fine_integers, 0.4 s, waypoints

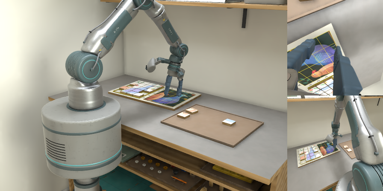R 531 -128 82, -16 16 -97, -70 68 23, 57. Base. Camera -933 -968 652, 78 53 -33, 56 -83 0
53134,-12772,8188,11803,-27973,-3319,5650,0,0,0

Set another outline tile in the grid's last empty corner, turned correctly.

49303,-27992,5026,17610,-24366,-2598,5650,22,10,1
